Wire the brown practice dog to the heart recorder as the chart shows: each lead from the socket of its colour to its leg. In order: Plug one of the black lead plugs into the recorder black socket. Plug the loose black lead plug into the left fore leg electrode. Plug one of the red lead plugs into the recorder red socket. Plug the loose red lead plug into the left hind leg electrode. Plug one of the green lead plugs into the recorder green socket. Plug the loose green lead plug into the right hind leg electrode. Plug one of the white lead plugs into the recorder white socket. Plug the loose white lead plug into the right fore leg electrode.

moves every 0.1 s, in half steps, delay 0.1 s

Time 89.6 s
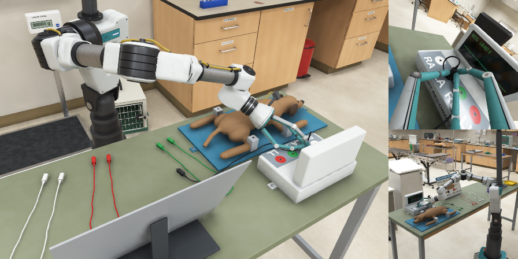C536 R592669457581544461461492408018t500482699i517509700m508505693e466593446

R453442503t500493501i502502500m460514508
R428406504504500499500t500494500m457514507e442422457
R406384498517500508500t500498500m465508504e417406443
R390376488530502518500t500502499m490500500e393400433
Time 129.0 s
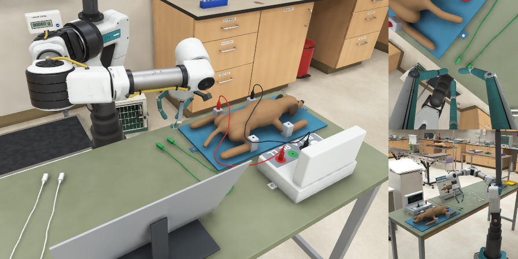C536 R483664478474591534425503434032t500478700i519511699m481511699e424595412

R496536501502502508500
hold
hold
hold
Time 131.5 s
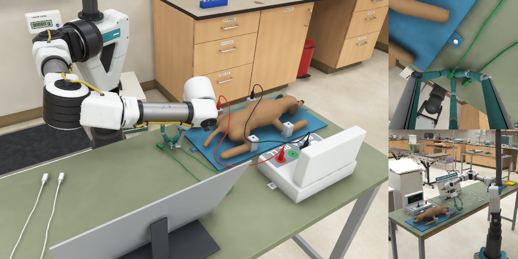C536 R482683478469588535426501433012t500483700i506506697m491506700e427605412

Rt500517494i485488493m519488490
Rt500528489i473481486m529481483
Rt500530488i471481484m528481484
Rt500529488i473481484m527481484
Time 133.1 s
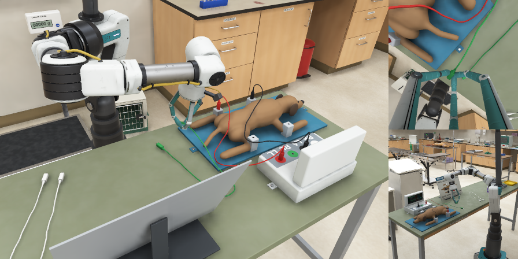C536 R496658474487598516427501432006t500485699i504505697m496505698e429585417

R605402482454496457500
R609414481452496456500
R611428480452496456500
R615438479452496456500
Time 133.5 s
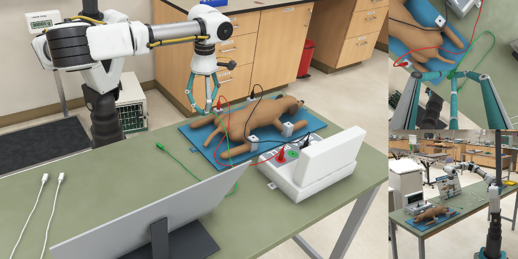C536 R515644469510599491429501430006t500485699i504505697m496505698e434571425

R617450479452496456500t500521492i482485490m521485488
R620458476452496456500t500524491i479483488m524483486
R624470476452496456500t500527490i476481486m528481484e544462560
R630478473452496456500t500528489i474480484m529480482
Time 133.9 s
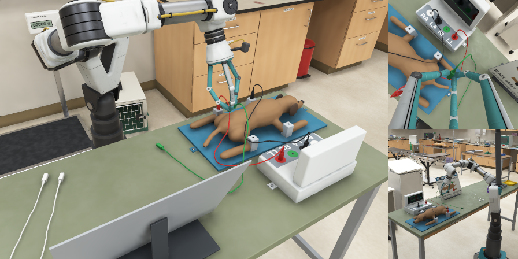C536 R538636463536586464431499428005t500485699i504505697m496505698e441563434

R635490471450496456500m529481483
R641502470450496456500
R645520468453496460500
R643540469456498463500
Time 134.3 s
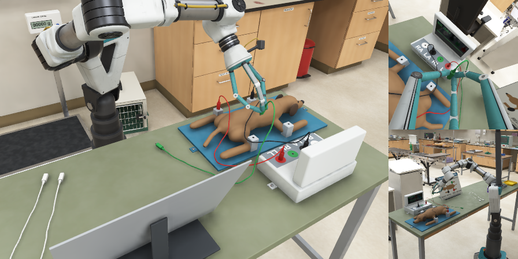C536 R559634457552567447431497428005t500485698i503505697m496505698e451562446

R627564472464498469500
R608584477472498475500
R575592485483498484500
R545590489489498491500
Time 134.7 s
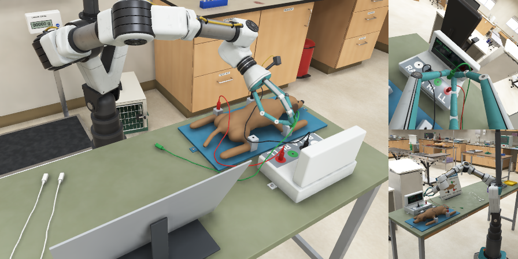C536 R578645452561549438431495428005t500485698i503505697m496505698e464572455

R520564496
R506536500t500520493i483484491m521486489
Rt500519494i485485492m519486490
Rt500519493
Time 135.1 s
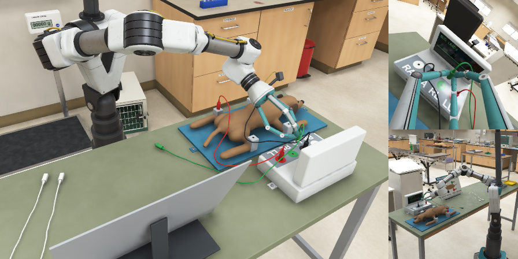C536 R581652451562546437431494428006t500485699i504505697m496505698e467578456

Ri484485491
hold
hold
R499516502503502497500e505510503
R498534501505504494500
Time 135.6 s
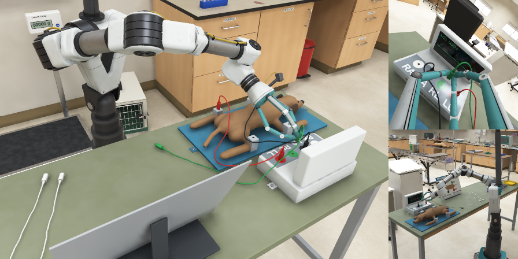C536 R581653451563546437431495428006t500484699i504504697m496505698e467578456

R498548501507506494500
R498552501507506494500
R498546501
R498536501
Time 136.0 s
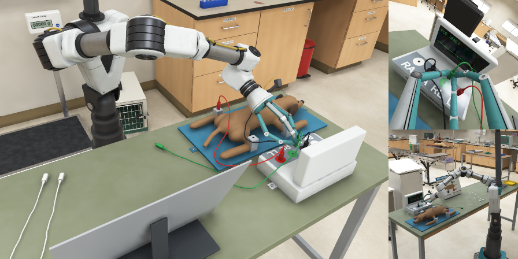C536 R581660451562547437429499429006t500484699i504504697m496505698e469582456

R499526502
R499522502
R499520502
R499520502t500522492i480486490m521486488
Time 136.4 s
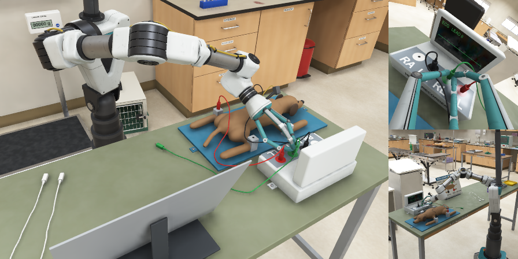C536 R581665451562546437429500430006t500484699i504504697m496504698e470585457

R499518502500500500500t500525490i477485487m524484486
Rt500527489i473483485m527482484
R498514501t500528489i472482484m528481483
hold
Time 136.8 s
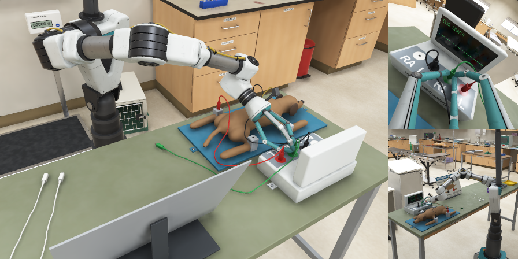C536 R581666451563546437429501430005t500485698i504505697m497505697e470586457

hold
Rt500537483i461475474m539474473
R498514501t500539481i459474471m541473470
R498518499t500540481i458474471
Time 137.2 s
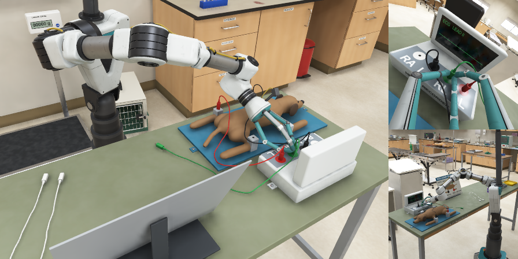C536 R581666451563546437429501430005t500486698i504505697m498505697e470586457

R498522499m541473470
R498526499i458473471
R498528499
R498528499
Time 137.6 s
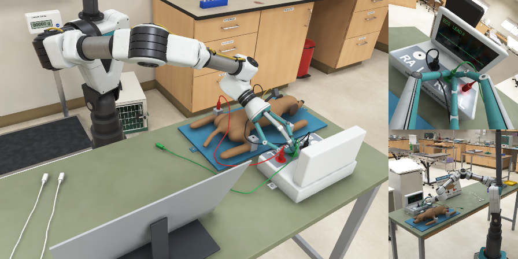C536 R581667451563545437429501430005t500486698i505505697m499505697e471587457

hold
hold
hold
hold
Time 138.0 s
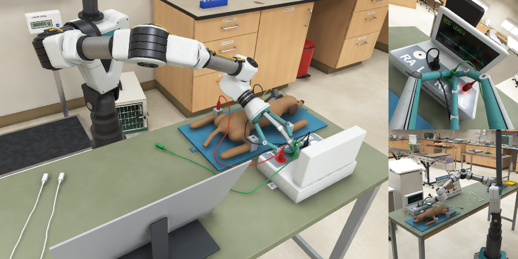C536 R581667451563545437429501430005t500486698i506505697m500505697e471587457

hold
hold
Rt500542479i451472465m540471467
R498522494t500544478i448471463m541470466
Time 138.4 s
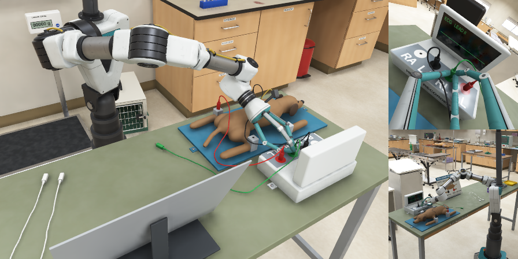C536 R581668452563546437429500429007t500486697i509504698m504505695e471587457

R496524493t500544477i447471461m540470466
R496526493
R498530492
R497530490
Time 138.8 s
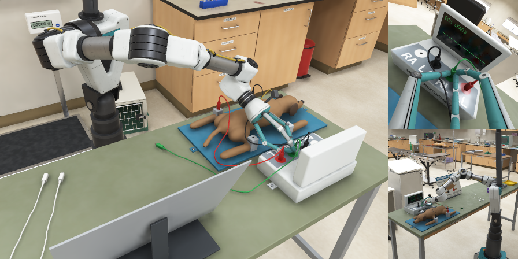C536 R581668452563546438429501429008t500487696i511504699m506505695e471588457

R497530490
hold
Rt500542479
hold
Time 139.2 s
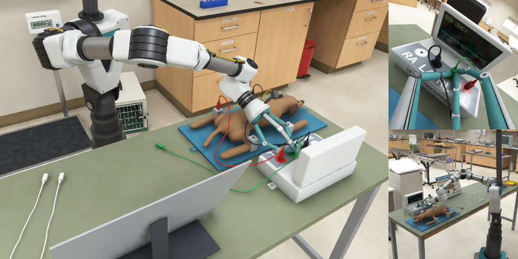C536 R581669452563546438429501429010t500489696i513504699m509505694e471588457

hold
R499538482t500537483i447473465m532475473
R497548476t500521493i467485483m512487489
R497550474t500500501i493500497m486502502
R497544476t500492504i502506500m473505506
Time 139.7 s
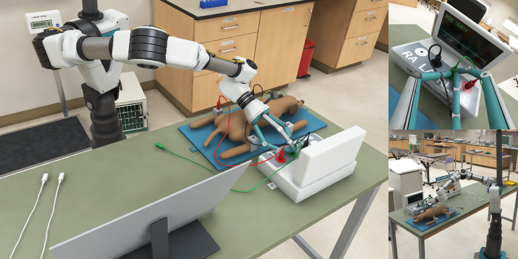C536 R580670452563546438429501429016t500488696i518503700m512505692e471589456

R487520485t500491504m466507508
R476490497t500492504i497505500m460508510
R455454509t500490503i499504500m453516510
R432416524500498500500t500494501m447518509
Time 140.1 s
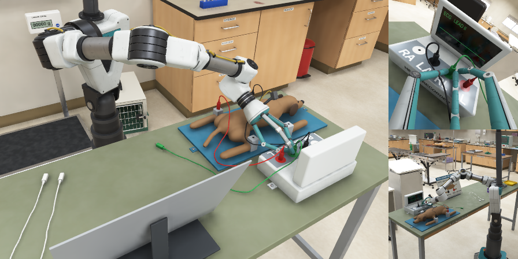C536 R578668451561548437429500430019t500476701i517509700m502504695e469586455

R405392532510500507500i502502500m450516506e436396465
R386382531521500517500t500502499m466509501
R373384528533500528500t500504499m499500500
R362398527542500536500m521494499
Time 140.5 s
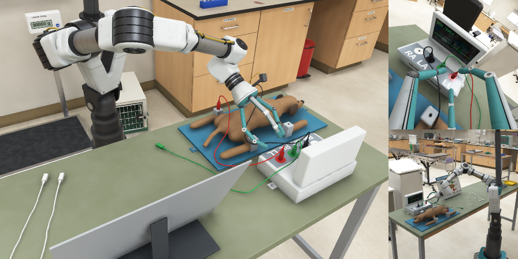C536 R562652455558557442429501430052t500476700i519511700m453520701e457570447

R358414527547500540500m526492499
R357430525550500544500m519494499
R359444524551500546500m509497499
R361456522551500546500
